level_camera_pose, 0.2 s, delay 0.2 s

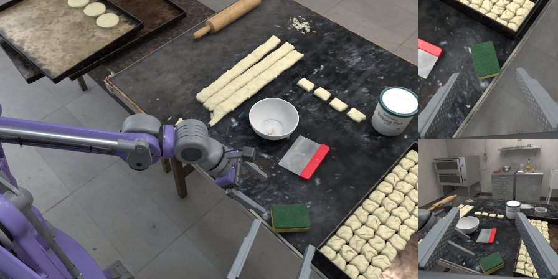R 92 590 229, 42 7 91, 89 15 -42, 80. L 91 812 433, 63 77 -8, -13 0 -99, 80. Camera 1875, -3 81 59, 100 4 0
R523647307542507591589515458080 L523703358563577492487500401080

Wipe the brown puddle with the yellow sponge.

done
